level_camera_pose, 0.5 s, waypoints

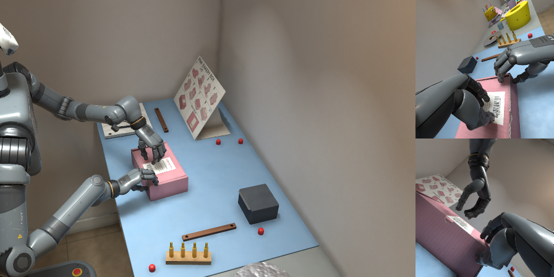R -179 1122 1190, 62 69 37, 59 -72 36, 29, tips 17 24 124, 26 69 125, 6 70 125, -15 69 121. L -179 1085 1291, 0 100 0, -87 0 49, 22, tips 18 -26 124, 25 -65 125, 6 -64 124, -14 -64 121. Base. Camera 2059, 2 60 80, 100 -4 0
R455780547562569537559428536029t500500500i500500500m500500500r500500500 L455771573500600500413500549022t500500500i500500500m500500500r500500500 B500500500

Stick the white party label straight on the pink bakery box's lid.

R453778545561569538559428537032t500498500i500502500m500501500r500502500 L450760594501600500404501527032t499505499i500492500m500491500r500492500
